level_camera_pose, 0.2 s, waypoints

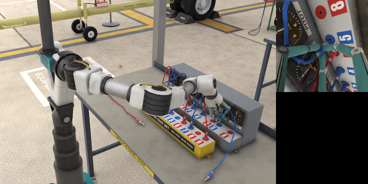R 439 889 1318, 41 85 34, -90 30 33, 10, tips 0 -12 199, 6 4 198, -12 9 200. Base. Camera 1020, 0 49 87, 100 -1 0
R610722580541585534410530533010t500500500i500500500m500500500 B500500500

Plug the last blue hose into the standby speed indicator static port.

R610723580541584534411530533000t500505499i497498499m507495498
